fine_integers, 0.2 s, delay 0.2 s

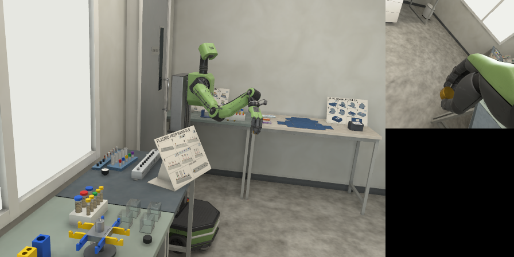R 554 -595 319, -6 -9 -99, 44 -90 6, 21, tips 15 28 124, 23 64 125, 6 64 125, -10 43 55. Base. Camera 778 -2493 803, -29 92 -25, 95 31 6
55432,-59529,31893,29850,6805,-1229,2108,1470,2807,12397,2343,6423,12538,615,6408,12475,-1031,4331,5529,0,0,0

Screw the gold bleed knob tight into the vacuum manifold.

55270,-59612,31973,29852,6821,-1194,653,1620,4173,12048,2235,5689,12336,592,5865,12249,-1029,4335,5521,105,-10,-2159
